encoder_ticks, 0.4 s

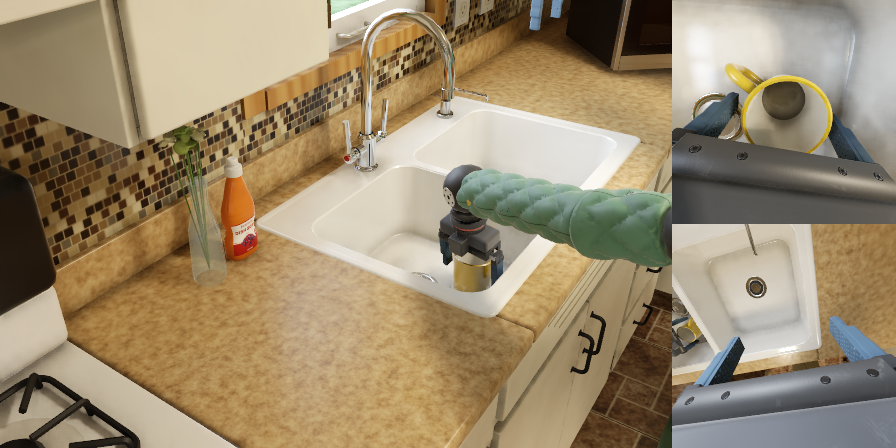R joints 101 26 -90 101 -80 93 -105, 739 32 1154, 0 0 -100, 0 -100 0, 110. L joints 56 74 -78 104 87 -67 -73, 652 500 770, -3 -20 -98, -98 18 -1, 110. Torso joints 691. Camera 185 1566 1582, 51 -68 -52, -81 -59 -2
3194,2341,1029,3193,1139,3106,855,110,2688,2890,1155,3233,3033,1281,1219,110,691

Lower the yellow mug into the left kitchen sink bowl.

3194,2342,1029,3193,1139,3106,855,110,2730,2912,1162,3264,3056,1239,1230,110,691
